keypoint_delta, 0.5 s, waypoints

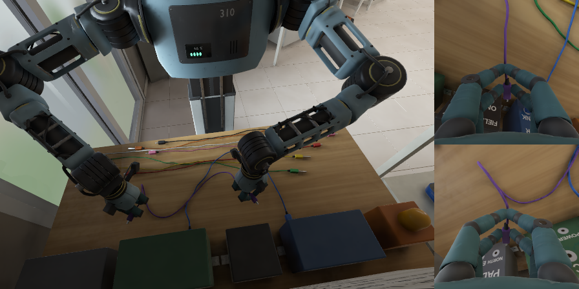R -269 584 197, -1 100 0, 96 1 -28, 0, tips 19 -5 129, 19 5 130, -19 10 131, -19 -13 131. L 74 582 244, 1 100 1, 86 -1 52, 0, tips 19 2 131, 19 -7 132, -19 -11 131, -19 13 131. Base. Camera 674, -3 81 59, 100 4 0

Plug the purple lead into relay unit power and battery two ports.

R603538486496500493507500510t500524484i500464472m500461471r500539472 L453536465502501492497501507t500473481i500539468m500538472r500461473 B500500500
